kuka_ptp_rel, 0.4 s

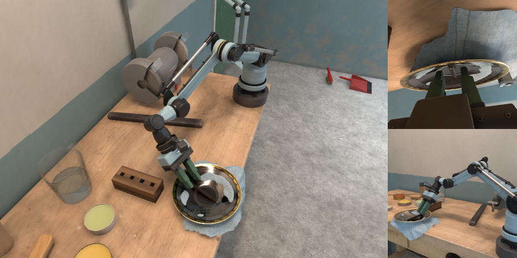R joints -25 66 114 40 93 86, 437 353 49, -32 56 -77, -87 -50 0, 28. Camera 616 798 713, -28 -67 -68, -92 39 -1

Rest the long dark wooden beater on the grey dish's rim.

PTP_REL {A1 1.81, A2 -8.00, A3 -7.30, A4 -3.48, A5 1.30, A6 -3.24}
GRIP(53.5)
